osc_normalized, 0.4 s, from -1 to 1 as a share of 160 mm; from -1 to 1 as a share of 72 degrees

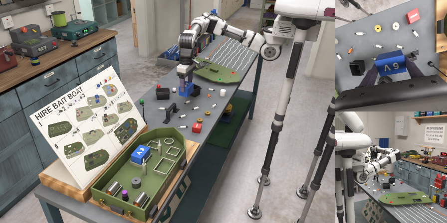R 549 411 156, 0 -1 -100, 5 100 -1, 70. Base. Camera 81 1513 790, 39 -74 -55, -89 -45 -2

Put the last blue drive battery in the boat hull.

[-0.078, 0.429, -0.006, 0.005, 0.002, 0.040, -0.08, 0.000, 0.000, 0.000]
